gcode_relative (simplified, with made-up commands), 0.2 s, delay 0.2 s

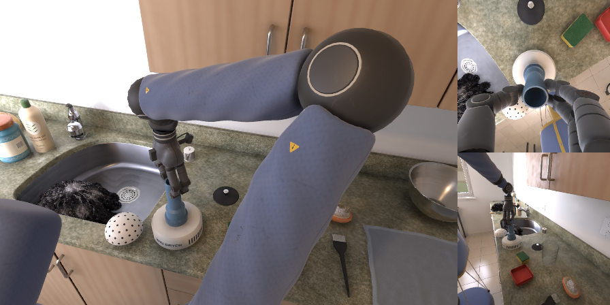R 548 -43 1128, 0 0 -100, -62 -78 0, 32, tips 0 -27 176, 15 28 177, -15 27 177. Camera -21 -344 1748, 77 17 -62, 24 -97 2

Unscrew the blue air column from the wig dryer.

G91 G1 X-0.6 Y-0.4 Z0.6 A-0.2 B0.1 C21.4 S17.2
